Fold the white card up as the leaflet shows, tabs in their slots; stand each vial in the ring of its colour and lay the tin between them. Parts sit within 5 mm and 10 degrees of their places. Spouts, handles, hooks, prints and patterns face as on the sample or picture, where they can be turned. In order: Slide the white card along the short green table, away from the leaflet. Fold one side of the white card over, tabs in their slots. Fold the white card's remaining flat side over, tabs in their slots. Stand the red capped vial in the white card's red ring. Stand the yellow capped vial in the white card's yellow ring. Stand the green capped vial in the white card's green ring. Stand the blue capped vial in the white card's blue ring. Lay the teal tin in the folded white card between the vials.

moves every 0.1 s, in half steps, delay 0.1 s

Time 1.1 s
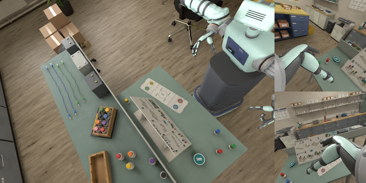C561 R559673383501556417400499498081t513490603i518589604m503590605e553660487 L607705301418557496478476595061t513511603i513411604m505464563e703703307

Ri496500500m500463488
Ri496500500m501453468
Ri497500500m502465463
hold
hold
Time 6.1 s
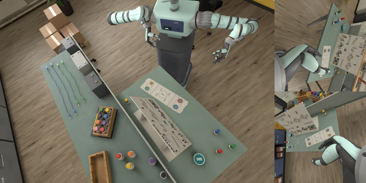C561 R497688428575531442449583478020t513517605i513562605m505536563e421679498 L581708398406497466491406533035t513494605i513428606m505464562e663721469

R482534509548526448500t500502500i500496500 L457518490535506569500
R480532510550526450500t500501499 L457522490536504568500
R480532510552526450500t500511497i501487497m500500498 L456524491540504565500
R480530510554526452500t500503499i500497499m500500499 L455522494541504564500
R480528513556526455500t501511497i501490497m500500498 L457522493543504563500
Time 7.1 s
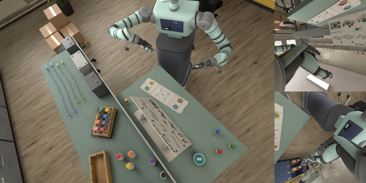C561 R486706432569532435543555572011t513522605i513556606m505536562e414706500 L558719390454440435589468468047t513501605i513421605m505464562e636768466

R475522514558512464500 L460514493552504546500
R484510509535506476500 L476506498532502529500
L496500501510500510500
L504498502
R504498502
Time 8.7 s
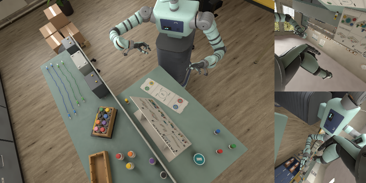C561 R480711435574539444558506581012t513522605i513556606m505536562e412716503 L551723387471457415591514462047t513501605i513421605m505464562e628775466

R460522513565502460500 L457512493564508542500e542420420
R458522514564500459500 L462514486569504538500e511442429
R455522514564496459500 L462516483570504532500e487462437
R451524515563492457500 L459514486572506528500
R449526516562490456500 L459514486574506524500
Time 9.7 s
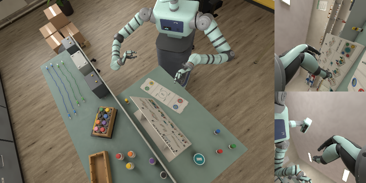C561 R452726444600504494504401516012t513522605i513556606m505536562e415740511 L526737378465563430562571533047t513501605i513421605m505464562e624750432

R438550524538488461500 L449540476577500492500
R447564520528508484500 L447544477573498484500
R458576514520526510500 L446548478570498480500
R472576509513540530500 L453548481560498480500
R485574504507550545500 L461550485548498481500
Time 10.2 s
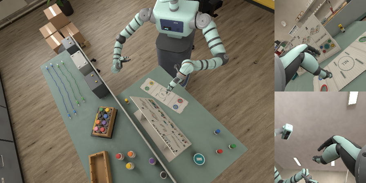C561 R436742449598482490480403484012t513522605i513556606m505536562e416749519 L512751372475596489565525571047t513501605i513421605m505464562e605737417

R493572500503552553500 L477560493529498488500
R494570499503552553500 L492566499512498496500
R500564497504546548500 L500542500504498499500
R508558491503536538500
R521554479501522524500
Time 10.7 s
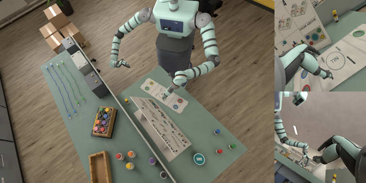C561 R432765447581525446517403481012t513522605i513556606m505536562e413746535 L506766371484598514565500576047t513501605i513421605m505464562e593738416

R533548470500512513500 L503498500
R525528481
hold
hold
R501496502
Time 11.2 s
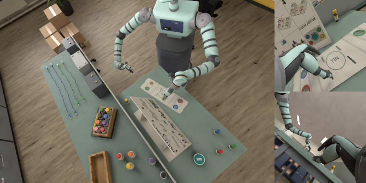C561 R437776442571534438525406478012t513522605i513556606m505536562e415751535 L506767370484598514565500576047t513501605i513421605m505464562e593738416

hold
hold
hold
R503494500 L504496502
hold
hold
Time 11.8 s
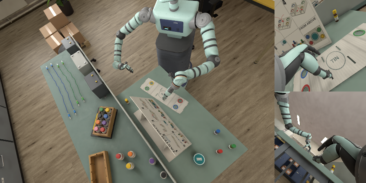C561 R437776442571534438525406478012t513522605i513556606m505536562e415751535 L506767371484598514565500576047t513501605i513421605m505464562e593738416

hold
L500514497
L499530496
L500528497
L500520503
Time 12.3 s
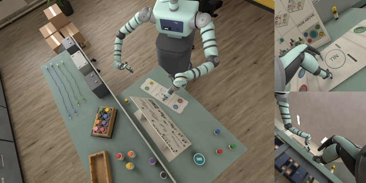C561 R437776442571534438525406478012t513522605i513556606m505536562e415750535 L506771370484598514565500576047t513501605i513421605m505464562e593740416

R504496502 L494510522
L490506540
L485506546
L484506548
L484506548500502500500
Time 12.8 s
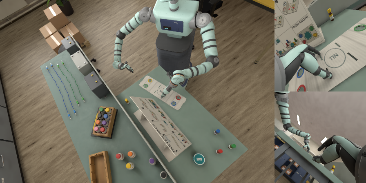C561 R437775442571534438525406478012t513522605i513556606m505536562e415751534 L503772378484598514565500576047t513501605i513420605m505464562e593742418

L484506548
L485506549
L485506549i499500500
L485506549t499499500
L483506551
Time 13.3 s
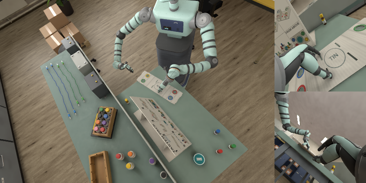C561 R437775442571534438525406478012t513522605i513556606m505536562e415751534 L497772392484598514566500575047t513501605i512420605m505464562e591745419

L482506549
L485506544
L492506529i501501500
hold
Lt500500499
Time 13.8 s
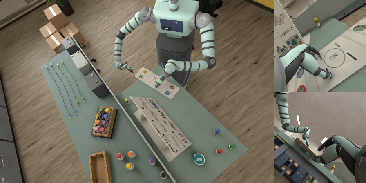C561 R437775442571534438525406478012t513522605i513556606m505536562e415751534 L494772400484598514566500575047t513501604i512420605m505464562e589746419

hold
R503496498 L502506503
R515496481 L502508503t500499500
R531496464t500503500i500497500 L501512502i501502501
R535498463t500507498i501493498m500500499 L503512500502500499500
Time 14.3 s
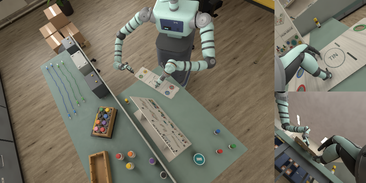C561 R439775439571534438526406478012t513522605i513556606m505536562e415751533 L494772401484598513566500575047t513501604i512419605m505464562e589747419

R533498470t500503500i500498500m500501500
R529498475m500500501 Lt499500501
R524496479m500500501 Li500503501
R519496483 Li500503500
R513496488t500503500i500497500 Lt499499500i500503500
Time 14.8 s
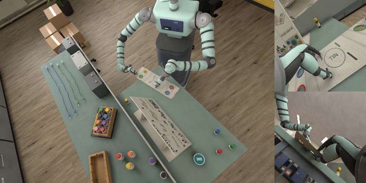C561 R447775431571534438526406478007t513525605i513554606m505537563e418754527 L494772400484598514566500575047t513501604i513420606m505464562e589746419

R510498493t500506500i501494500
hold
Rt500505500i501494500
R502496499t500505500i500494500 Lt499498500
Rt500505500i500499500
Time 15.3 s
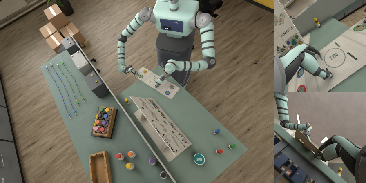C561 R449775430571534438526406478000t513531605i514548606m505537563e419754526 L494772400484598514566500575047t513501604i513420605m505464562e589746419

R503496500501500502500t500502499i500496499 Li500504501
R506492501509500508500t501513495i503485494m500500498
R509488498516500518500t503524488i505473486m500500497 Lt500497501
R509486498525498529500t504531482i506468479 Lt501497501
R508484497532498536500t504530482i505469480m500500497
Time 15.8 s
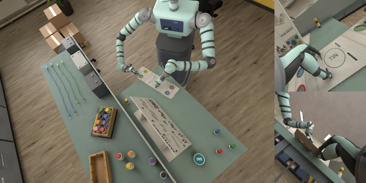C561 R450774430567546441534411470000t513534604i515544605m505537561e416751527 L494772400484598514566500575047t512501604i513420605m505464562e589746419

R508486494536500541500t504530482m500500497 Lt502496500
R511486492538500544500 Lt503496500
R513488490539498545500m500500497
R513488490541498547500 Lt504496501
R514488489542500549500 Li500505500
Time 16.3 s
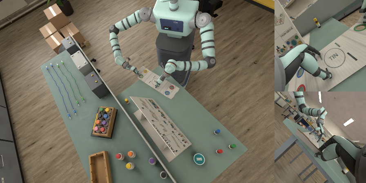C561 R451772429537587468566452443000t513534604i514543605m505537556e407720521 L494772400484598513566500575047t513501604i513420605m505464562e589746419

R516490488543500550500i506471482m500500498 Lt504495501
R516492488543500550500e538374408
R516494488545498549500
R516496488545498549500t505532482i506472482m500501498 Lt504494501
R516498488543500550500
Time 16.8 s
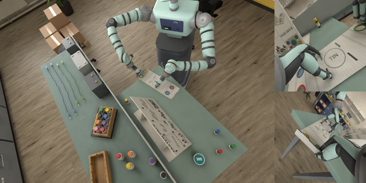C561 R452771428498600503576504435000t512533604i514542605m505537554e414694503 L494772400484598514566500575047t513502604i513420605m505464562e589746419

R516498488542500551500 Lt503493501i499505501
R514500489540500550500
R514504489539500545500
R513506490537498542500 Lt503493501i499505501
R511506492533498537500i506474484
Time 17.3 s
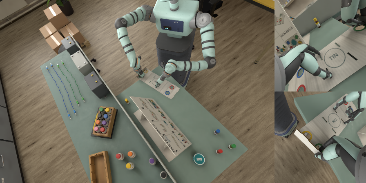C561 R454771426457581538561558446000t513532604i514541604m505538553e437680479 L494772400484598514566500575047t513501604i513420605m505464562e589746419

R511502494529500531500e568528451 Lt503492501
R511484494517500519500e535518476
R511464494e515494496 Li499506501
R512456493e516480501
R516458491t506534481i506475484e516486498
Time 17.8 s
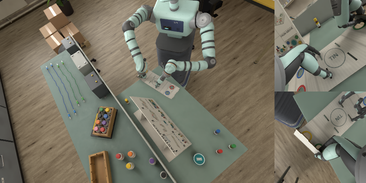C561 R455766425443565550549576457000t513532605i514541605m505538553e451682470 L494772400484598514566500575046t514500604i512420605m505464562e589746419

R519462488
R521462484
R524464482498500497500
R527466479493498490500i507472482
R529472478490500487500
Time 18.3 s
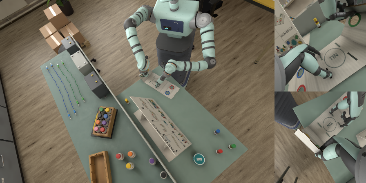C561 R461756420444567549550575456000t513535604i514544605m505538553e455678470 L494772400484598514567500575046t514500605i513420606m505464562e589746419

R531480474488500487500
R532484473486500485500
R531486474487500482500
R527490477484500482500
R525492481483500481500t506529483i507469481 Lt503493500
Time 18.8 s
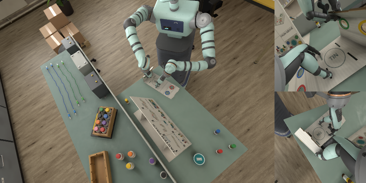C561 R470753413454579540560561448000t513536604i514545606m505538553e455678470 L494772400484598514567500575046t514500605i513420606m505464562e589746419

R522496483484500482500
R521502484486500485500
R514500489
hold
Li500505500
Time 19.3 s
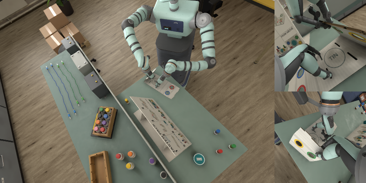C561 R474753408464588531566547442000t513536604i514545606m505538553e451679471 L494772400484598514567501575046t514501604i512420606m505464562e589746419

Lt503492501
R501496502
R494494509506498505500
R485492516514498515500
R482494519517500519500
R483498518519500521500 Lt503491501
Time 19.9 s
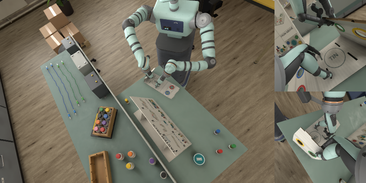C561 R472753410458583536563555445000t513536604i514545606m505538553e452679471 L494772400484598514566500575046t514501604i513420605m505464562e589746419

R490500513516500518500 Li499506501
R496500505510500513500 L500512503
R500504503507500510500
R498506504508500507500
R496512505506500505500
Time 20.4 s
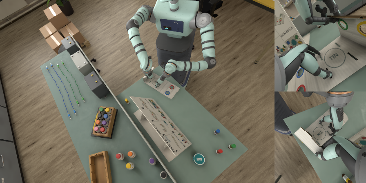C561 R470753412449573545555568452000t513536604i514544606m505538553e459679468 L494772400484598514567500575046t514500604i513420605m505464562e589746419

R496518505504500505500
R496522505
R495526506t505531483i507471481
R495530506
R494528505
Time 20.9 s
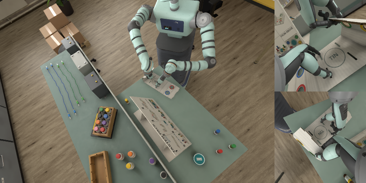C561 R469757413447571546553571453000t512533604i514542605m505538553e461681467 L494772401484598514567500575044t515499605i513421605m505464562e589746419

R495520504
R498516504
R500510503
R497504502 Lt502494501i499504501
R495490506 Lt501494501
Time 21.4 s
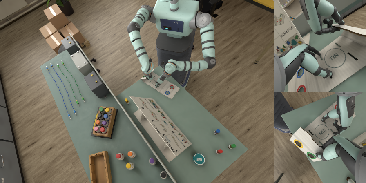C561 R469761413447571546553571453000t512534604i514543605m505538553e460684466 L494772401484598514567500575043t515499605i513422605m505464562e589746419

R492478509
R490476510 Lt501495500i499503500
R490478510t503523489i505476486
R494486505t501508497i502491496 Lt501496500i499502500
R498492501t500499500i500500499 Li499502500
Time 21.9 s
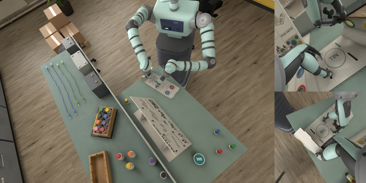C561 R467756415447571546553570453000t512535604i514544606m505538553e458680468 L494772401484598514566500575043t515499605i513422606m505464562e589746419

Rt500498500i500501500
R500498500t500498500 Lt501496501i499501500
Rt500498500i500501500 Lt501497501
R502496499t500497500i499501499
R510486493t501492500i499509499m500499504
R516474485t501487500i499514500m500499503 Lt501498500i499500500
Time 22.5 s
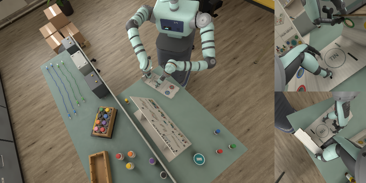C561 R467755415447571546553571453000t512531604i514546605m505538553e458679468 L494772400484598514566500575043t515499605i513422606m505464562e589746419

R519470485498500497500m500499506
R517474489493500490500t500498500i500502500m500500504 Lt501499500
R506482501483502481500t500497500i500503500m500500505 Lt501499500i499499500
R495490514474502469500t500492500i500508500m500500504
R490496523467504460500t500486500i500514500m500500502 Lt501500499i499499499
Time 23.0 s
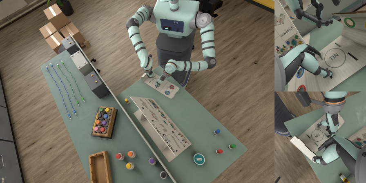C561 R472749412453578541558563448014t513521604i513558605m505537559e457677470 L494772400484598514567500575043t516499605i513422606m505464562e589746419

R485498526462504456500t500485500i500514500m500500501
R486500528461504455500m500500501
R487500530461504452500i500505500 Lt500501500i499499500
R487502530461504452500
R486504531461504455500 Lt501501501
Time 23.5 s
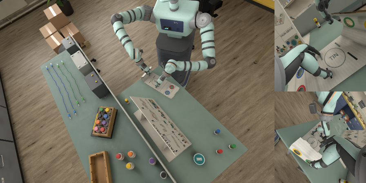C561 R470749418491599510573514432039t513504604i513575605m505536562e428678490 L494772401484598514566500575044t516499604i513421605m505464562e589747419

R487506530461504455500 Li499498500
R487506530461504452500
R486508528462504453500 Lt501501500
R487512525463504458500
R490520520469502466500 Li500497500
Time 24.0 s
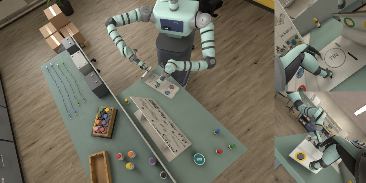C561 R468750424533590473563458435040t513503604i513576605m505536562e408701513 L494772401484598514566500575043t515499605i512421605m505464562e589746419

R492524513478502474500
R496518505489502486500 Lt500502500
hold
Lt500503500
Li500496499
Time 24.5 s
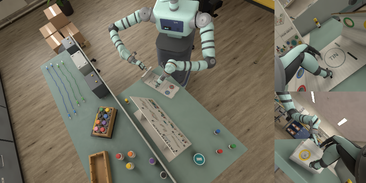C561 R467754427548577458552436443040t513503604i513576605m505536562e406723524 L494772401484598514566500575043t516498605i512421606m505464562e589746419

hold
Lt500504499
hold
R500500500
hold
hold
